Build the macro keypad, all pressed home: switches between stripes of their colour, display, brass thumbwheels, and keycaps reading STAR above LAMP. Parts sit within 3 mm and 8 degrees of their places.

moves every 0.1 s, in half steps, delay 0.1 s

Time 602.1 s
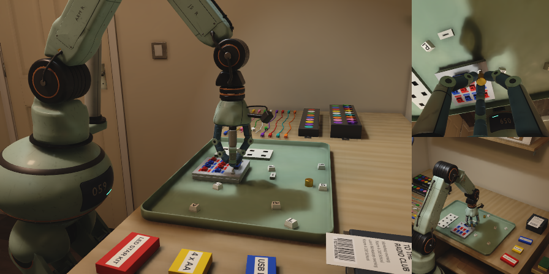C516 R515570452499600500410500457013t500487646i514508646m487508646e457445469

R502510504
R500508500
R500508500
R500510500
R500510500
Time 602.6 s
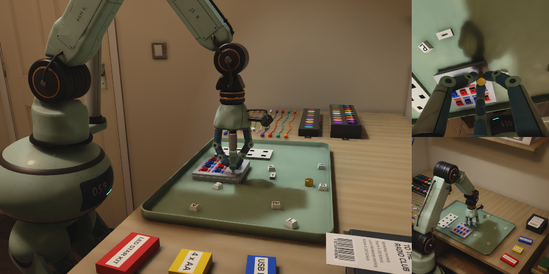C516 R515573452500600500410500457013t500487646i514508646m487508646e459446469

R500508500
R500504500
R500502500
hold
hold
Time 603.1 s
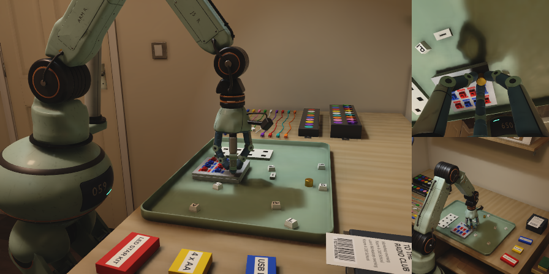C516 R515575452500600500410500457013t500487646i514508646m487508646e460447468

Rt500507497i492494495m508496496
Rt500502499i497498499m503499499
Rt500499500i501501500m499501500
Rt500497500i503502500m497501500
Rt500495500i504502500m496502500
Rt500492500i505503500m494503500
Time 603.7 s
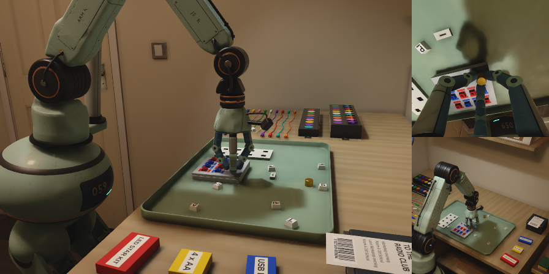C516 R515575452500600500410500457018t500484647i516510647m485509646e460447468

Rt500494500i503501500m496502500
Rt500497500
R500498500
R498482499
R498468499t500505500i496497500m504498500
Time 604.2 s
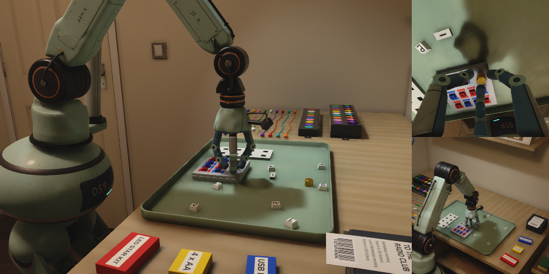C516 R515574452500600500410500457028t500478647i519511647m481511646e460447468

R498474499
R497490500t500505500i496497500
R500498500t500505500i495498500m504498500
Rt500505500i495498500m504498500
R500504500t500505500i495498500m504498500
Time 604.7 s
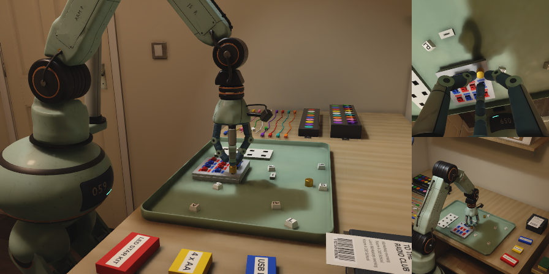C516 R515570452500600500410500457016t500485647i514508647m485509646e457445469

R500508500t500505500i495497500m504497500
R500510500t500505500i495497500m504497500
R500510500t500505500i495497500m504497500
R500512500t500505500i495497500m504497500
R500514500t500505500i499499499m504498500
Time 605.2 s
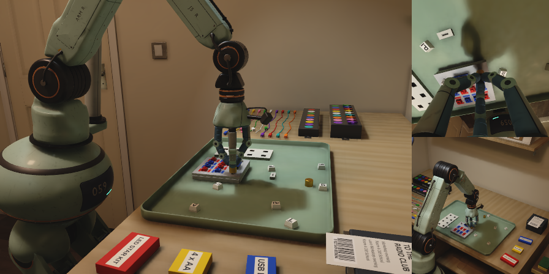C516 R515572452500600500410500457003t500492647i508505648m491505647e458446469

R499516502500500500500t500503498i495497497m504498498
R499522502t500506496i491494494m508496495
R497520500
Rm509494495
Rt500507496i489493493m510494494
Rt500508496i488492493m511493494
R499516502t500509496i487491493m512493493
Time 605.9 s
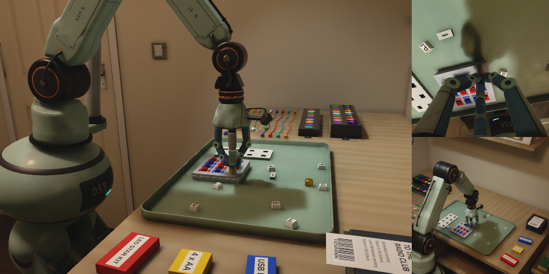C516 R515572452501600499410500457003t500492646i509506647m490506647e458446469

R499502502
R500488500i487492493
R513486497500498500500t500503497i493495494m507496495
R532492493500496500500t500491500i505502499m495503500
R564498485500492500500t500485501i512506500m488506501
R593500478500488500500t500486501i512507501m488507502
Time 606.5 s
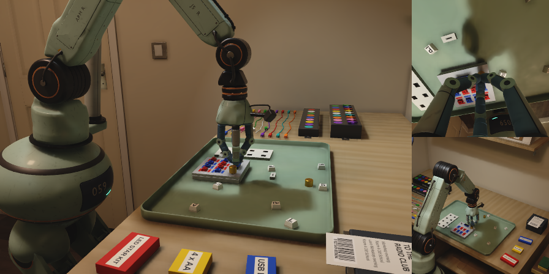C516 R518570451500600499410500456000t500492645i507504646m493504645e459446469

R615500470500484500500
R626502469500482500500
R619514471500484500500
R604526474500486497500
R572528481500490497500
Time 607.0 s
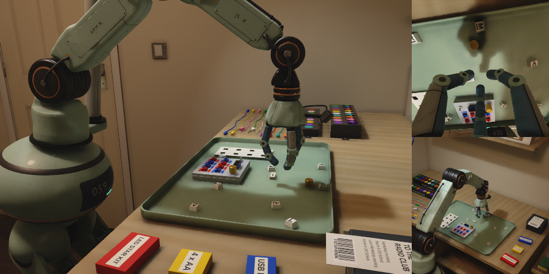C516 R548571444499600500418499443027t500478646i519511647m481511647e477465464

R543524489500494497500
R521512494
R505504497
hold
hold
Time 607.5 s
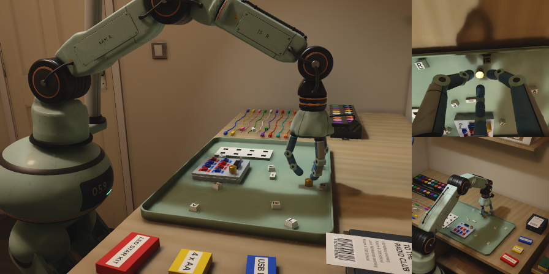C516 R560576441500600500421500439028t500478646i519511647m481511647e484477462

hold
R499510502499500502500
R500520503
R502522501
R500520500
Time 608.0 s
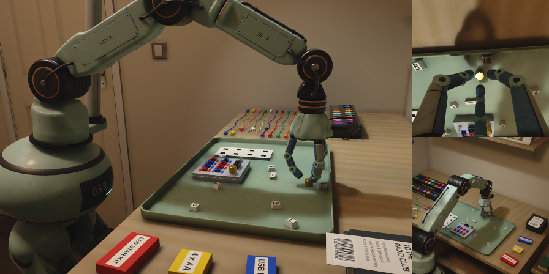C516 R559578441500600500421500439028t500478646i519511647m481511647e484478462

R500514500
R500510500t500504500i495497500m505497500
hold
Rt500504500m505497500
Rt500504501i495497500m505497500
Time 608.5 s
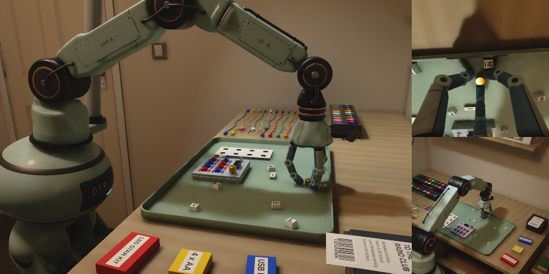C516 R560582441500600499421500439022t500481646i516509647m484509647e485480462

Rt500504501i495497500m505497500
Rt500501500i497498500m501499500
Rt500503498i495497497m505497497
Rt500506496i491495494m509495494
Rt500509495i489493493m513493493
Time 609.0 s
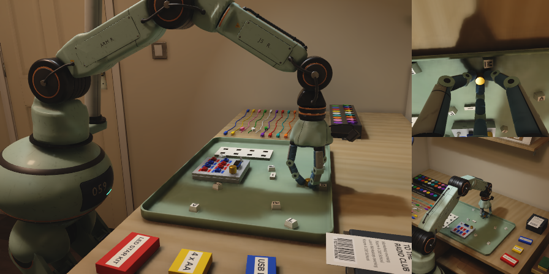C516 R559582441500600499421500439016t500483647i513508648m486508648e485479462

Ri489494494m512494494
Rm511494494
R500494500
R500484500
R499464502
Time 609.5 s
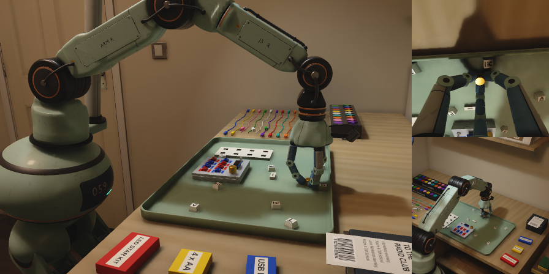C516 R559581441500600500421500439014t500484646i513507646m487507647e485479462

R495446503
R482452516500496500500
R463470532500490500500
R439486553500486500500
R419496571500482500500
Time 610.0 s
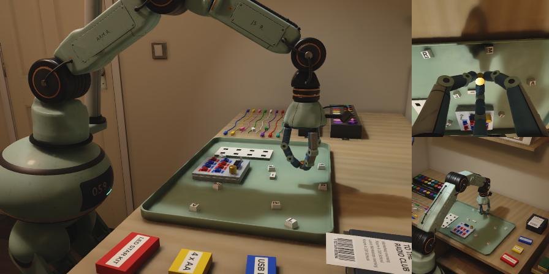C516 R555571444500600499423500436014t500484646i513507646m487507647e480469465

R407500582502478501500
R405500585500476503500
R410500579500478503500
R421500568502482501500
R445500548502488501500i490493494
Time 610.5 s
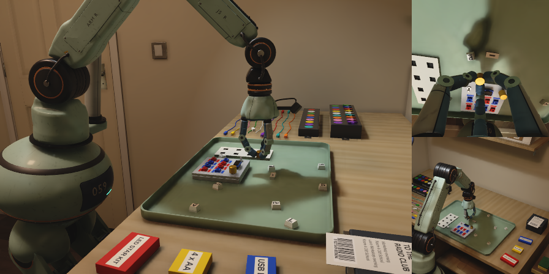C516 R531571466500600499437499422014t500484646i513507646m487507647e466451474

R466500529502492501500
R486502511
hold
R500500500
hold
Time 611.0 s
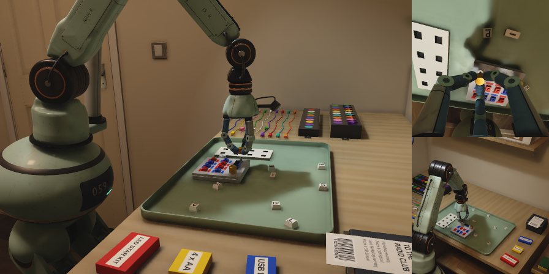C516 R523571473500600500442500418014t500484646i513507646m488507646e461447477

hold
R500504500
R497510500
R497510500
R500508500
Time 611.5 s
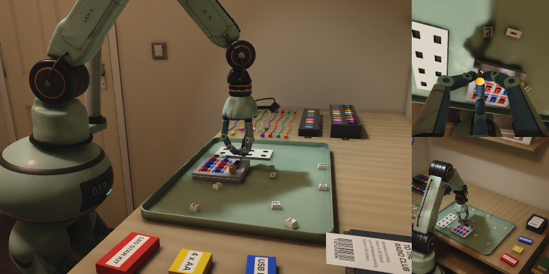C516 R522572473500600500442500418014t500484646i513507646m488507646e461447477

R501508498
R501508498
R500510500
R499510502t500506497i492495496m508496496
Rt500502499i497498499m503498499
